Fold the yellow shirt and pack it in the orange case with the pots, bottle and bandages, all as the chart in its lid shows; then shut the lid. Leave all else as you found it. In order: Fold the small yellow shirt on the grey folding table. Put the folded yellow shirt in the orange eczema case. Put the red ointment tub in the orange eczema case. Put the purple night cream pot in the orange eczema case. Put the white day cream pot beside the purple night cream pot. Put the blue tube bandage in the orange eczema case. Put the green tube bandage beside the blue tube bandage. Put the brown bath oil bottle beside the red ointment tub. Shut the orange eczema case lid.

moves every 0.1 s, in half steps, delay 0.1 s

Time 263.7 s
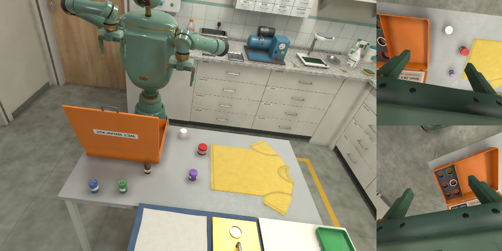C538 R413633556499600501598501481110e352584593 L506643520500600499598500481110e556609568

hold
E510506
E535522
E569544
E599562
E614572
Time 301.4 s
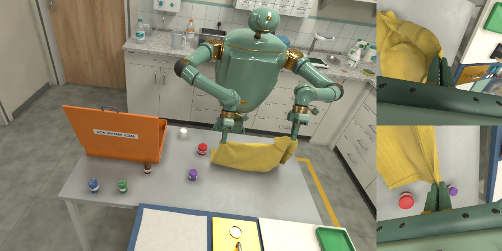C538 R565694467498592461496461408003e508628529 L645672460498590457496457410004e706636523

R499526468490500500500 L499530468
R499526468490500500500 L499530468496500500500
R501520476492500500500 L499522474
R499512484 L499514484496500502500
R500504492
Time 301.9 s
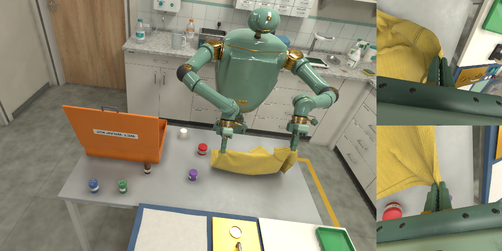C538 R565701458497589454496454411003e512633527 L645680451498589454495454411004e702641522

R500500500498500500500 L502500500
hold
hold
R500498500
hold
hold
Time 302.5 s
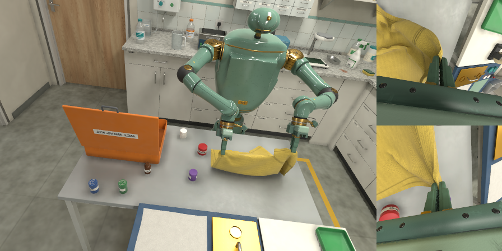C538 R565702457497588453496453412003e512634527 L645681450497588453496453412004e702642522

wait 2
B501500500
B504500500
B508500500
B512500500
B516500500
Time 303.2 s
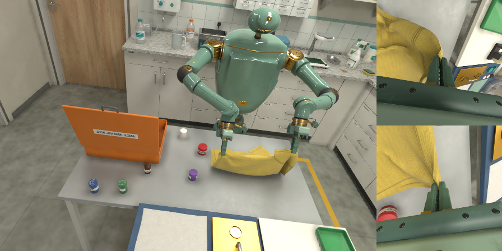C538 R565701455497588453496453412003e512634526 L645680448497588453496453412004e702642520

B518500500
B520500500
B522500500
B522500500
B522500500
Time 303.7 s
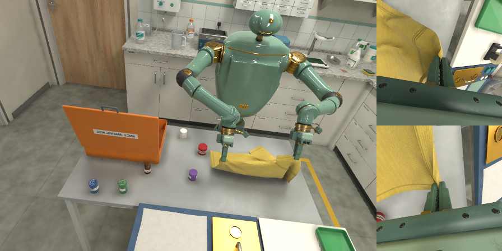C538 R564702444497588453496453412003e512634515 L645681437497588453496453412004e701642510

B522500500
B521500500
B518500500
B516500500
B513500500
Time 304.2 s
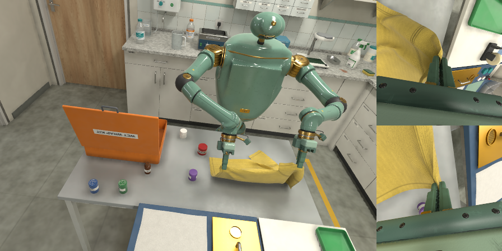C538 R564702434497588453496453412003e511634504 L644681427497588453496453412004e701642499

B509500500
B505500500
hold
hold
hold
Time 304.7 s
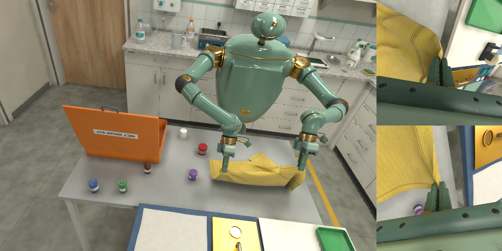C538 R564702430497588453496453412003e511634500 L644681423497588453496453412004e701642494

hold
R500504498 L500504496
R500510494498500500500 L500510490498500500500
R499516488496500500500 L499520480
R499522482496500500500 L501526474496500498500
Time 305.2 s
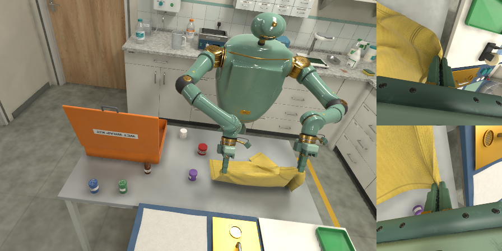C538 R564703429497588453496453412003e512635500 L644682422497588453496453412004e700642494

R499528482496500500500 L499528472
R499528482 L499528470496500500500
R499528482 L499530472496500500500
R499526482498502498500 L501530472494500500500
R499528482 L499530472
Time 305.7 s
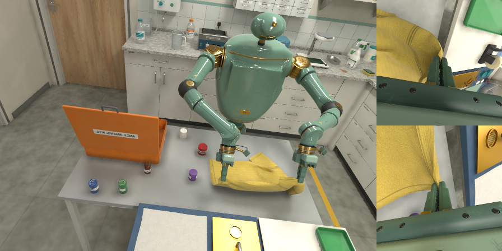C538 R563711423497587451496451413003e515640499 L644691413498587451496451413004e695646493

R499528482498500500500 L499530474496500500500
R499528482 L499532476496500500500
R501530482 L501532474496500500500
R501530480 L501530474496500500500
R501528482 L501530476
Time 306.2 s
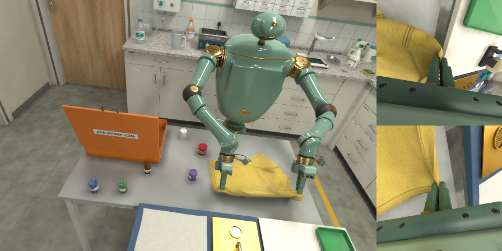C538 R564718419497587450496450414003e521645498 L644699406497586449495449414004e689650492

R499520486 L499524482
R498514492 L500516490498500500500
R500506498 L500506496
L500500500498500500500
hold
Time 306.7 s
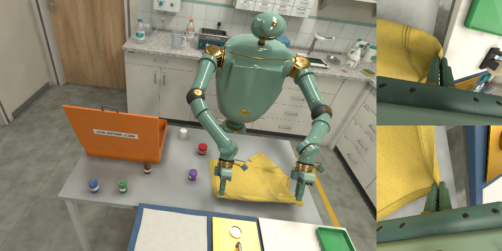C538 R564724415497586450495450414003e526649498 L644705402497585448496447415004e684651492

hold
hold
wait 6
R500506496 L500508502
R500516490500498500500 L500520506500498500500
R499526486 L499532512502496500500
